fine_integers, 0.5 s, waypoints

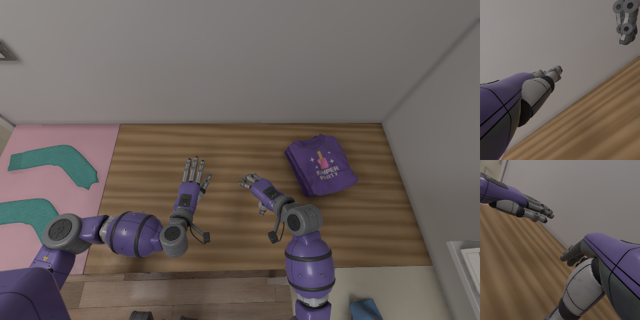R 586 -311 161, 14 25 -96, 74 62 27, 96, tips 15 -12 123, 21 105 124, 4 106 126, -13 107 122. L 606 -124 126, 51 1 -86, -86 -1 -51, 29, tips 55 -104 74, 27 -143 97, 4 -153 102, -18 -145 97. Base. Camera 336 -277 903, 46 2 -89, 11 -99 3
58627,-31101,16147,12803,28048,4570,9600,1498,-1229,12294,2135,10521,12441,441,10577,12559,-1296,10720,12181,60563,-12443,12563,-19318,19029,-5245,2939,5518,-10386,7415,2658,-14308,9726,400,-15341,10178,-1778,-14500,9731,0,0,0

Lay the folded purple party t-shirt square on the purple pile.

done
